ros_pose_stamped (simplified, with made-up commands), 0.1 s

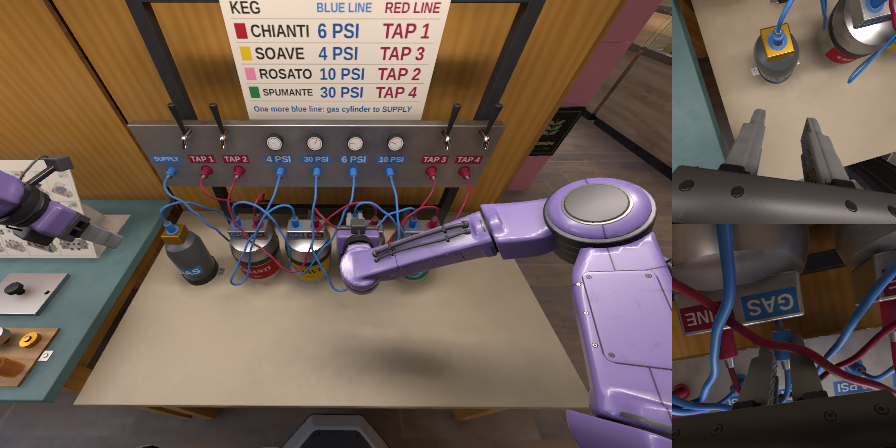R 590 -44 244, 95 1 -31, -1 100 0, 17. L 455 478 330, 31 -15 -94, -42 -91 1, 38. Base. Head 1 48. Camera 127 1 738, 67 1 -74, 1 -100 0
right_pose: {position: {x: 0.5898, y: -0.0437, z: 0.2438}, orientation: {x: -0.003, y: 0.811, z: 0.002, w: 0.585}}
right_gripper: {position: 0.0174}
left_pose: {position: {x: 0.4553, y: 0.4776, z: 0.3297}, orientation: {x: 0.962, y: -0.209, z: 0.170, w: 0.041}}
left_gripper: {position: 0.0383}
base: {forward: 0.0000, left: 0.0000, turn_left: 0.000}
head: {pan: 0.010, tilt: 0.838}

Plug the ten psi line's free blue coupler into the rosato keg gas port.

right_pose: {position: {x: 0.5912, y: -0.0443, z: 0.2413}, orientation: {x: -0.003, y: 0.812, z: 0.002, w: 0.583}}
right_gripper: {position: 0.0003}
left_pose: {position: {x: 0.4565, y: 0.4774, z: 0.3294}, orientation: {x: 0.962, y: -0.209, z: 0.169, w: 0.041}}
base: {forward: 0.0001, left: 0.0000, turn_left: 0.000}
